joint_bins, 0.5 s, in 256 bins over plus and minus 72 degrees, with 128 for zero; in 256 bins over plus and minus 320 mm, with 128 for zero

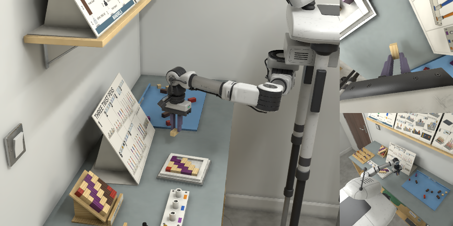R joints -85 98 85 106 81 93 -92, 653 250 932, -1 0 -100, 94 -34 -1, 18. Torso joints 605. Base. Camera 394 1886 1780, 16 -89 -43, -98 -18 1

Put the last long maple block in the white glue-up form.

115 127 131 110 130 128 139 0 128 128 128 128
